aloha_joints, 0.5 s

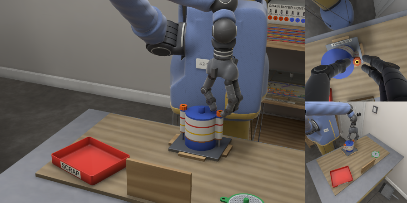R joints 133 18 -105 118 -69 35 133, 575 40 174, 1 0 -100, 54 84 0, 31, tips 0 -27 176, 15 26 178, -15 26 178. Torso joints 448. Base. Camera 2094 103 874, -90 -17 -41, -18 98 -1
[2.328, 0.321, -1.840, 2.064, -1.210, 0.613, 2.323, 0.20, 0.000, -0.027, 0.176, 0.015, 0.026, 0.178, -0.015, 0.026, 0.178, 0.448, 0.000, 0.000, 0.000]

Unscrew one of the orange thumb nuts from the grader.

[2.302, 0.327, -1.810, 2.069, -1.238, 0.593, 2.811, 0.20, 0.000, -0.027, 0.176, 0.015, 0.026, 0.178, -0.015, 0.027, 0.178, 0.449, 0.000, 0.000, 0.000]
